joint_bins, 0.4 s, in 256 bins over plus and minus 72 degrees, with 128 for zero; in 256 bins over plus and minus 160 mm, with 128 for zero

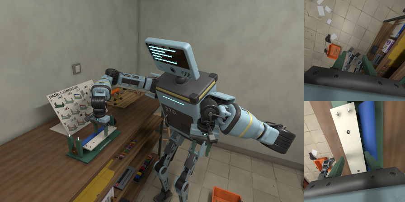R joints 132 39 -113 92 -77 77 26, 548 -229 93, 0 0 -100, 39 -92 0, 62. L joints 127 71 -76 123 107 -108 -94, 380 338 221, 0 0 -100, 51 -86 0, 48. Torso joints 418. Base. Camera 969 600 719, -65 -64 -41, -71 70 5

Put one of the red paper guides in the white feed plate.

141 135 134 133 136 143 122 79 128 128 128 128 128 128 128 112 128 128 128 128
